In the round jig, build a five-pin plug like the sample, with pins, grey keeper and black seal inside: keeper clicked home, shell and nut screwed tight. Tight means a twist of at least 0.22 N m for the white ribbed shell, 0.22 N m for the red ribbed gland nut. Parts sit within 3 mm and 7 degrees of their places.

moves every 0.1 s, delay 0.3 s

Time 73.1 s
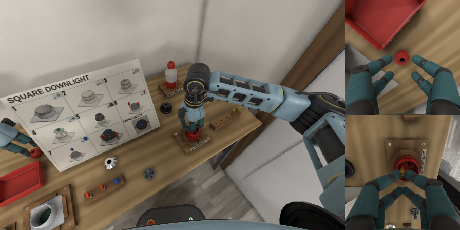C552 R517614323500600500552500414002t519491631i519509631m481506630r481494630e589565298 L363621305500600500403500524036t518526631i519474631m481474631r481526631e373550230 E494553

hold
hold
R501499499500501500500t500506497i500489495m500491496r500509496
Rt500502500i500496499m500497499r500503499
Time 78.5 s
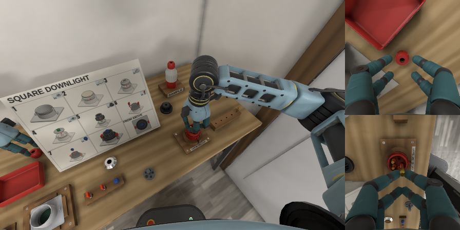C552 R519605318500600500551500414004t519490631i519510631m481505630r481494630e592562297 L363621305500600500403500524036t518526631i519474631m481474631r481526631e373550230 E494553

R501500499
R500503499
R500505498
R500506498
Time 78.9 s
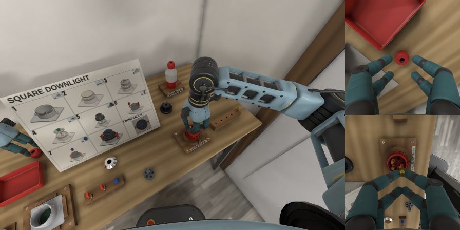C552 R519606318500600500551500414005t519489631i519510631m481506630r481493630e592562297 L363621305500600500403500524036t518526631i519474631m481474631r481526631e373550230 E494553

R501506499
R501505499
R501506499
R501508499
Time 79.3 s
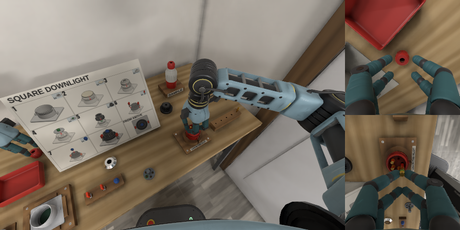C552 R519607317500600500551500414005t519489631i519510631m481506630r481493630e592563297 L363621305500600500403500524036t518526631i519474631m481474631r481526631e373550230 E494553

R501511499
R501514500
R501515500
R501511500
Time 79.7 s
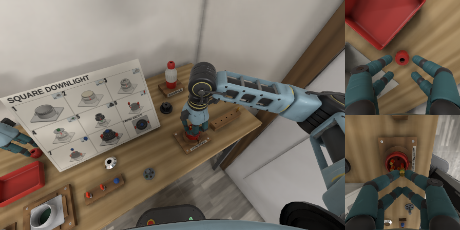C552 R519610317500600500551500414005t519489631i519510631m481506630r481493630e592564297 L363621305500600500403500524036t518526631i519474631m481474631r481526631e373550230 E494553

hold
hold
R501500499
hold
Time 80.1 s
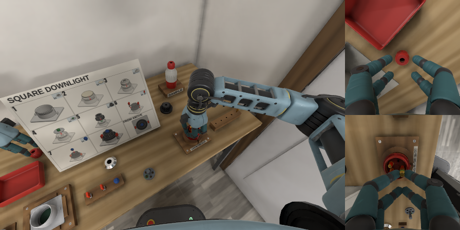C552 R519614317500600499551500414005t519489631i519510631m481506630r481493630e592565296 L363621305500600500403500524036t518526631i519474631m481474631r481526631e372550230 E494553

hold
Rt500503499i500496499m500497499r500502499
R501500499500499500500t500500501i500500499m500499500r500499500
Rt500498500i500502500m500502500r500498500
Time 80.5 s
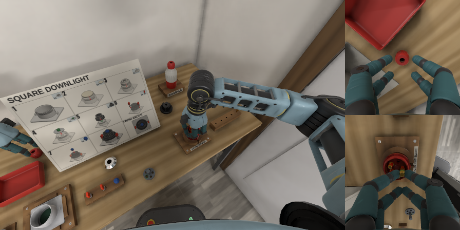C552 R519615318500600500551500414005t519489631i519510631m481506630r481493630e592566296 L363621305500600500403500524036t518526631i519474631m481474631r481526631e373550230 E494553

R502498500t500496500i500504500m500504500r500496500
R507490503t500494499i500506500m500509500r500494500
R515483508500501500500t500496499m500509500r500493500
R530487517t500498500i500503500
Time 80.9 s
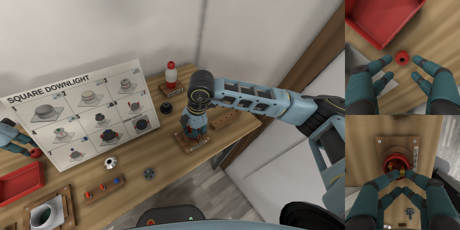C552 R519615318500600500551500414008t519488632i519512631m481506631r481491630e592566296 L363621305500600500403500524036t518526631i519474631m481474631r481526631e373550230 E494553

R544496526
R555503532
R559506535r500499501
R560507535
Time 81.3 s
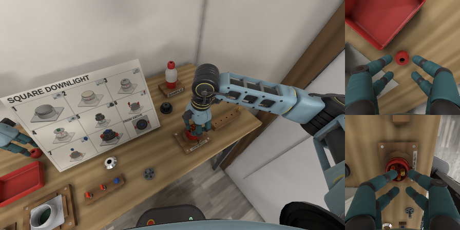C552 R523611320500600500551500414018t519483631i519517631m481514631r481485630e595564295 L363621305500600500403500524036t518526631i519474631m481474631r481526631e373550230 E494553

R560507535
R559506535
R559506535
R558507534
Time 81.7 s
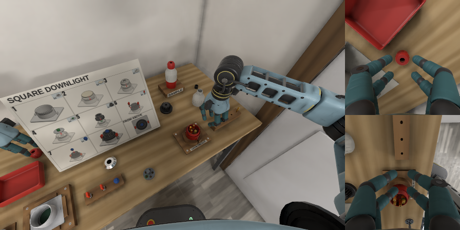C552 R541613332500600499551499414018t519483631i519517631m481516631r481484631e604562288 L363621305500600500403500524036t518526631i519474631m481474631r481526631e372550230 E494553

R555509532
R541515523
R525520513
R510517505
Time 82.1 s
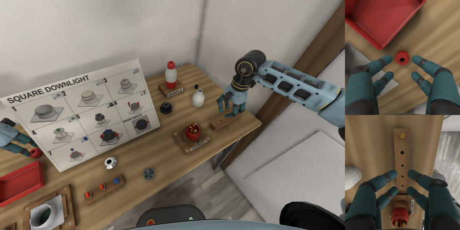C552 R561615344499600499551499414018t519483631i519517631m481516631r481483631e609560284 L363621305500600500403500524036t518526631i519474631m481474631r481526631e372550230 E494553

hold
hold
hold
hold
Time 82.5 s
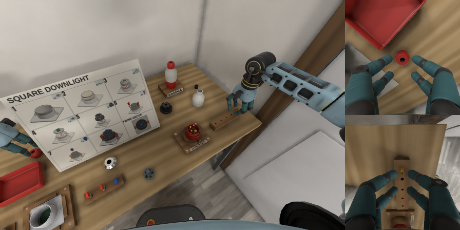C552 R572621350500600499551499414018t519483631i519517631m481516631r481483631e609561283 L363621304500600500403500524036t518526631i519474631m481474631r481526631e372550230 E494553

Rt500506500i500494500m500496501r500506500
hold
Rt500506500i500494500r500506500
Rt500506500i500494500m500495500r500506500
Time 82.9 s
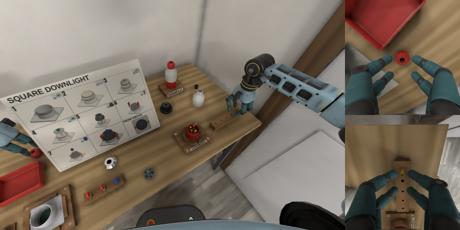C552 R572621350500600499551500414018t519483631i519517631m481516631r481483631e609561283 L363621305500600500403500524036t518526631i519474631m481474631r481526631e372550230 E494553

Rt500506500i500494500m500494500r500506500
Rt500501500i500499500m500494500r500506500
Rt500500499i500499499m500494500
Rt500505498i500492497m500496498r500504498
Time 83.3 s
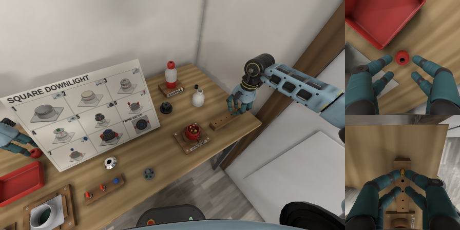C552 R572621350500600499551500414005t519490632i519511632m481511631r481490631e609561283 L363621305500600500403500524036t518526631i519474631m481474631r481526631e372550230 E494553

Rt500510496i500486494m500491495r500509495
R501498499t500513495i500482492m500487492r500514492
R501495499i500482492m500487493
R501484499
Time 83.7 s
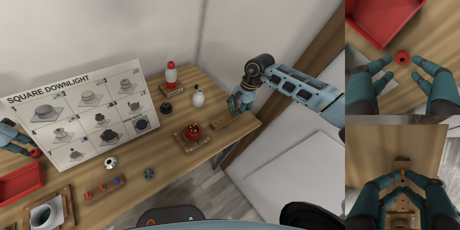C552 R572621350500600499551500414004t519491632i519511632m481507632r481494632e609561283 L363621305500600500403500524036t518526631i519474631m481474631r481526631e372550230 E494553

R499473499
R494459496
R485451490e500483504
R470456482
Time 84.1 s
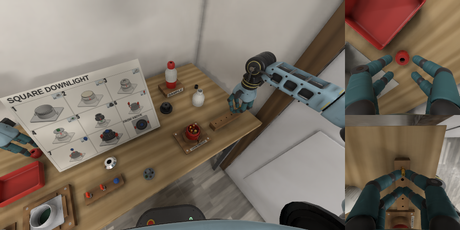C552 R572618350500600500551500414002t519492631i519510632m481506630r481495630e609561283 L363621304500600500403500524036t518526631i519474631m481474631r481526631e372550230 E494553

R455468473
R445482468
R440489465
R439493464
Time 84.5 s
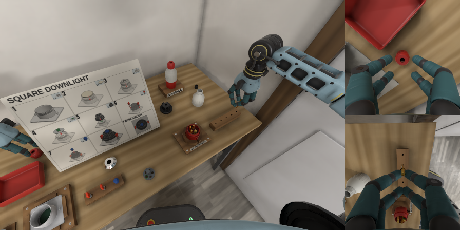C552 R566604347500600500551500414002t519492631i519510632m481506630r481495630e610556284 L363621305500600500403500524036t518526631i519474631m481474631r481526631e372550230 E494553

R439494463
R439494463
R440496464
R445504468500499501500
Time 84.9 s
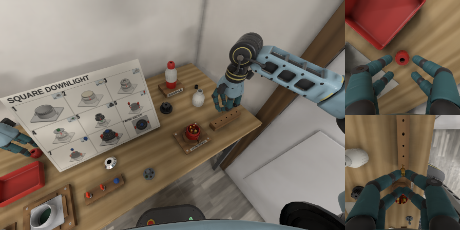C552 R546600335501600500551500414002t519492631i519510632m481506630r481495630e606556288 L363621305500600500403500524036t518526631i519474631m481474631r481526631e372550230 E494553

R454514473
R471522482
R486524490
R497518496
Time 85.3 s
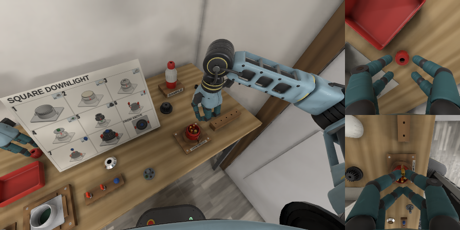C552 R526600324501600500551500414002t519492631i519510632m481506630r481495630e597558295 L363621305500600500403500524036t518526631i519474631m481474631r481526631e373550230 E494553

hold
hold
hold
hold
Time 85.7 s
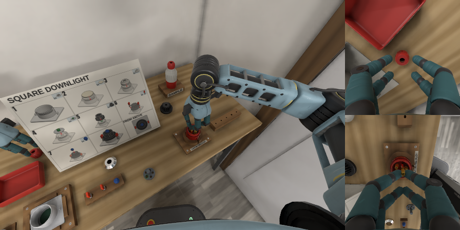C552 R521607321500600500552500414002t519492631i519510632m481506630r481495630e593562297 L363621305500600500403500524036t518526631i519474631m481474631r481526631e373550230 E494553

R499500499
R498502499
R498503498
R500503499
R501504499
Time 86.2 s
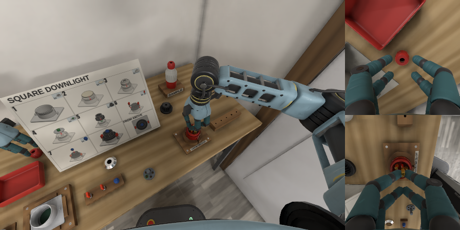C552 R520607321500600500552500414002t519492631i519510632m481506630r481495630e593562297 L363621305500600500403500524036t518526631i519474631m481474631r481526631e372550230 E494553

R501504499
R501505499
R501505499
R501507499
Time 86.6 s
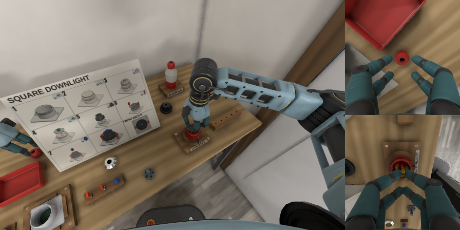C552 R520609321500600500552500414002t519492631i519510632m481506630r481495630e592562297 L363621305500600500403500524036t518526631i519474631m481474631r481526631e373550230 E494553

R501509499
R501511500
R501511500
hold
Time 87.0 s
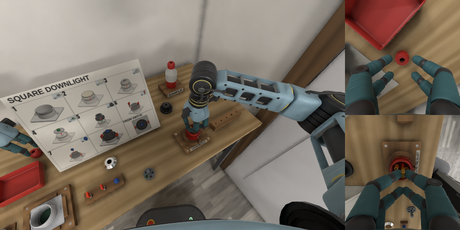C552 R520611321500600500552500414002t519492631i519510632m481506630r481495630e592563297 L363621305500600500403500524036t518526631i519474631m481474631r481526631e373550230 E494553

R500504499
hold
R501500499
hold
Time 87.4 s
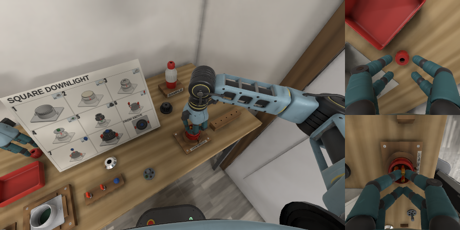C552 R520614321500600500551500414002t519493631i519510632m481506630r481495630e592565296 L363621305500600500403500524036t518526631i519474631m481474631r481526631e373550230 E494553

hold
hold
Rt500505498i500491496m500494497r500506497
Rt500501500i500500499m500501500r500501500
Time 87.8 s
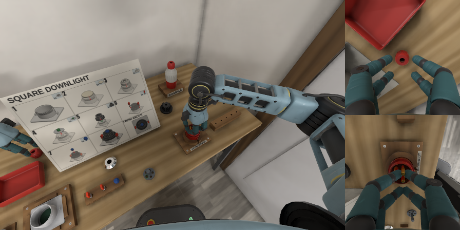C552 R520614321500600500551500414002t519493631i519510632m481506630r481495630e592565296 L363621305500600500403500524036t518526631i519474631m481474631r481526631e373550230 E494553

Rt500498500i500502500m500502500r500498500
R500499498t500496500i500504500m500504500r500496500
R494492494t500489499i500509499m500509500r500489500
R486486487t500487499i500510499m500511500r500487500
R472491474500499500500t500491499i500506499
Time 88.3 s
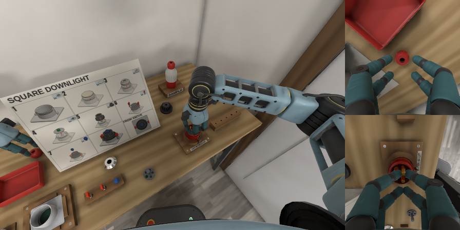C552 R520614321500600500552500414005t519492632i519512632m481508631r481494631e592565296 L363621305500600500403500524036t518526631i519474631m481474631r481526631e373550230 E494553

R459501463500498500500t500497500
R451510455500497500500
R448513453500497500500
R447513452500497500500
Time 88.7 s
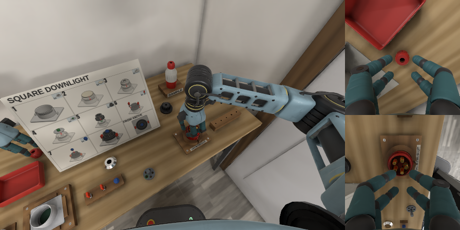C552 R516611318500600500552500414025t519480631i519521631m481517631r481483631e589564298 L363621305500600500403500524036t518526631i519474631m481474631r481526631e372550230 E494553

R447514452500497500500
R447514452499497501500
R449514453499497501500
R456511459500497501500
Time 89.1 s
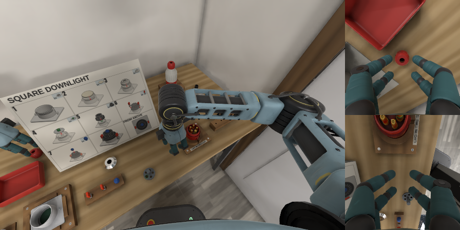C552 R498615303501600500554500416025t519480631i519521631m481520631r481480631e574569302 L363621305500600500403500524036t518526631i519474631m481474631r481526631e373550230 E494553

R465509466
R479505479500498501500
hold
R498501497
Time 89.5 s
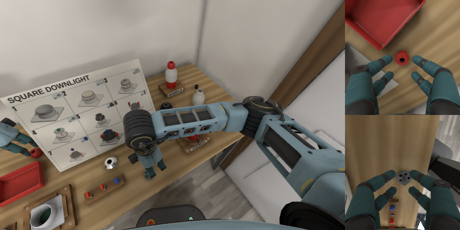C552 R481620287501600500557499418025t519480631i519521631m481520631r481480631e555573303 L364621305500600500403500524036t518526631i519474631m481474631r481526631e373550230 E494553

R500500499
hold
hold
R500507498
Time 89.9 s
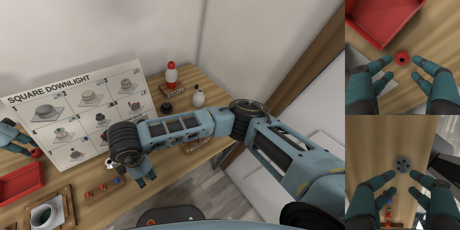C552 R475621282501600500559500419025t519480631i519521631m481520631r481480631e549574302 L364621305500600500403500524036t518526631i519474631m481474631r481526631e373550230 E494553

R500515498
R500520498
R501519499
R501513499
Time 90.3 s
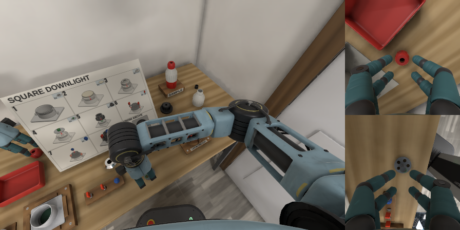C552 R475623282501600500559500419025t519480631i519521631m481520631r481480631e549574301 L364621305500600500403500524036t518526631i519474631m481474631r481526631e373550230 E494553

R501507499
hold
hold
hold
